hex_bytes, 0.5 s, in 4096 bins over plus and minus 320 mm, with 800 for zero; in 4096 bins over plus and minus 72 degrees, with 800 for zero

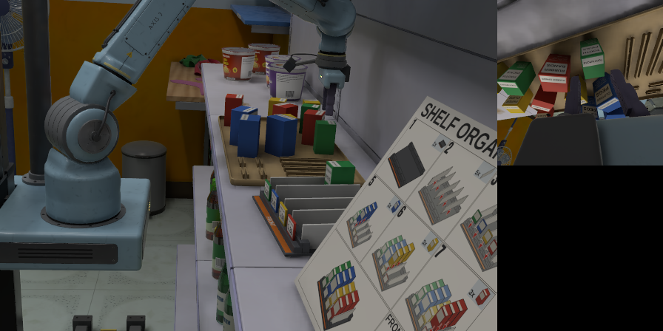R 197 303 1394, 0 100 0, 3 0 -100, 41. Base. Camera 413, 2 31 95, 100 -6 0

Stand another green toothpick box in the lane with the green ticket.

7FF8198C07FF7FF80F6CE800800800
